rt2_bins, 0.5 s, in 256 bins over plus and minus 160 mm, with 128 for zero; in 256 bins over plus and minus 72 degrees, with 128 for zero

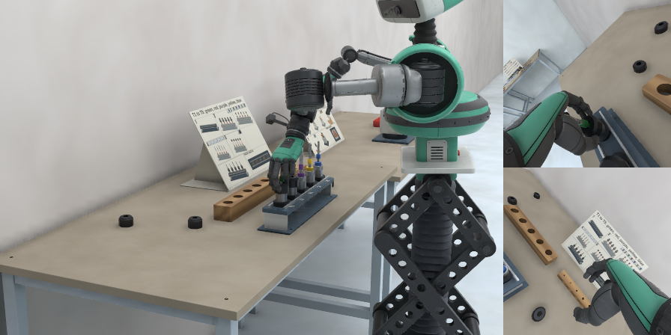R 357 -420 1061, 0 1 -100, 100 9 0, 58, tips 15 10 124, 24 83 125, 6 83 125, -10 40 66, -22 40 59. L 402 73 929, 0 0 -100, -35 -94 0, 39, tips 15 -17 125, 24 -70 126, 6 -72 126, -10 -40 66, -21 -39 59. Base. Camera 87 2038 1473, 19 -95 -24, -98 -20 0

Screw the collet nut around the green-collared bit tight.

0 128 128 128 128 128 128 100 128 128 128 128 128 128 128 128 128 128 128 128 128 128 128 128 127 128 127 127 28 202 129 105 122 126 136 125 127 140 124 128 128 125 128 128 125 128 128 128
